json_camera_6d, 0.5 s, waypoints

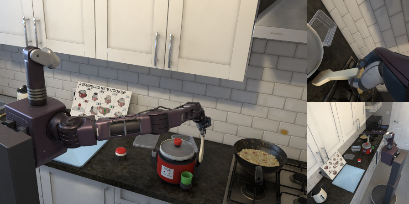R 251 154 1461, 29 90 31, 35 -40 85, 10, tips 13 23 105, 13 54 106, 6 38 52, -9 36 47, -19 35 42. Base. Camera 991, 5 -92 -40
{"arm": {"position": [0.251, 0.154, 1.461], "rotation": [-0.889, 0.142, 0.434, 0.349, -0.402, 0.847], "gripper": 0.010, "thumb": [0.013, 0.023, 0.105], "index": [0.013, 0.054, 0.106], "middle": [0.006, 0.038, 0.052], "ring": [-0.009, 0.036, 0.047], "little": [-0.019, 0.035, 0.042]}, "base": [0.000, 0.000, 0.000]}

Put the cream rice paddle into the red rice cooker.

{"arm": {"position": [0.247, 0.159, 1.466], "rotation": [-0.905, 0.124, 0.406, 0.329, -0.400, 0.855], "gripper": 0.000, "thumb": [0.014, 0.035, 0.102], "index": [0.015, 0.042, 0.102], "middle": [0.006, 0.038, 0.053], "ring": [-0.009, 0.037, 0.047], "little": [-0.018, 0.035, 0.042]}, "base": [0.000, 0.000, 0.000]}
